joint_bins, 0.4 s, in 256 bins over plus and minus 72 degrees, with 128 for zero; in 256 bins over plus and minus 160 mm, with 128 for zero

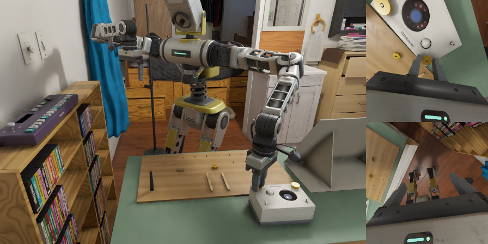R joints 110 41 -86 123 -68 96 -96, 320 -118 327, 0 0 -100, 0 -100 0, 110. L joints 93 78 -118 76 -83 65 81, 390 547 84, 0 0 -100, 100 -9 0, 29. Torso joints 423. Base. Camera 1013 748 569, -71 -58 -40, -63 78 0

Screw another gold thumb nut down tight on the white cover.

128 128 128 128 128 128 128 255 130 128 126 128 129 127 216 68 128 128 128 128
